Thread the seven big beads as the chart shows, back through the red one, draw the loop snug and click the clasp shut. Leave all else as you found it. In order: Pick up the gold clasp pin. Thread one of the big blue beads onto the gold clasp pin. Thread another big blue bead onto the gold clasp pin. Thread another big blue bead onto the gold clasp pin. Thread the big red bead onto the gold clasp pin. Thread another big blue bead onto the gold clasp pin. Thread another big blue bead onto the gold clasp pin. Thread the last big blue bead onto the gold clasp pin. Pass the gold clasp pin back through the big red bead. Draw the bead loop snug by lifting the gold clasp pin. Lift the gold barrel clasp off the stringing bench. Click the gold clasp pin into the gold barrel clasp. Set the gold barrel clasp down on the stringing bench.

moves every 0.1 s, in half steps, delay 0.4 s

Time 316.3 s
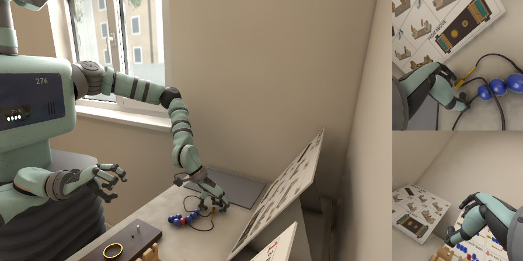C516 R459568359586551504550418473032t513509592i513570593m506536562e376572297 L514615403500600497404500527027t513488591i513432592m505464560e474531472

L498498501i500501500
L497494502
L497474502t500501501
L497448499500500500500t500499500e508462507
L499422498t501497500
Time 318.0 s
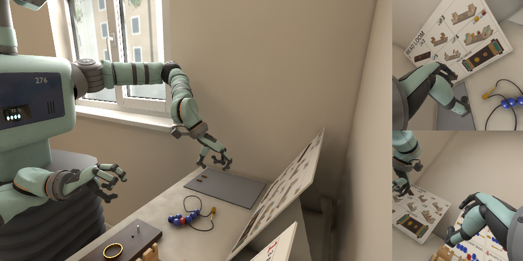C516 R459568359586551504550418473032t513509592i513570593m506536562e376572297 L514577403499600497404500527033t513492592i513429593m505464562e475506479

hold
hold
hold
hold
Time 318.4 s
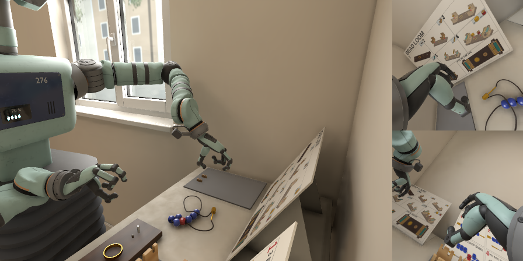C516 R459568359586551504550418473032t513509592i513570593m506536562e376572297 L514578403499600497404500527033t513492592i513429593m505464562e475506479

hold
hold
hold
hold
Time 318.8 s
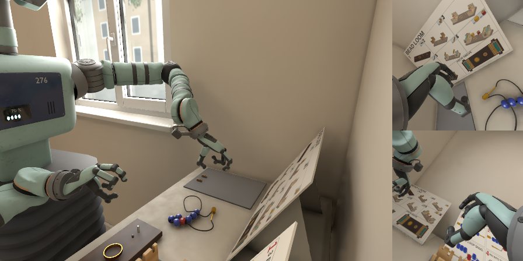C516 R459568359586551504550418473032t513509592i513570593m506536562e376572297 L514578403499600497404500527033t513492592i513429593m505464562e475506479

done
